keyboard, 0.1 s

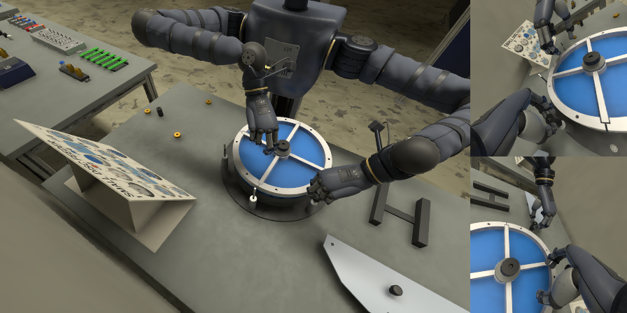R 90 464 407, 0 100 0, 30 0 -96, 51, tips 15 14 124, 24 80 125, 7 80 125, -10 40 66, -22 39 59. L 240 512 266, -2 100 2, 100 2 0, 13, tips 15 -33 124, 24 -61 125, 6 -61 125, -10 -43 56, -22 -41 51. Base. Camera 641, 1 80 60, 100 -1 0

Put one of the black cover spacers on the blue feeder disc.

R> x1 L> f2 x13 index 0 2 -1
